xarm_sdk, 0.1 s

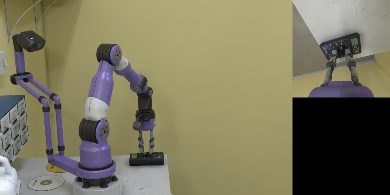R 278 67 802, 0 0 -100, -51 86 0, 22. Camera -806 -1057 1391, 67 70 -25, 71 -70 -3
arm.set_servo_cartesian([278.1, 67.1, 802.0, 179.9, 0.1, -149.5])
arm.set_gripper_position(227)

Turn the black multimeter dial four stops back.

arm.set_servo_cartesian([277.9, 67.0, 804.1, 179.9, 0.0, -126.4])
arm.set_gripper_position(226)
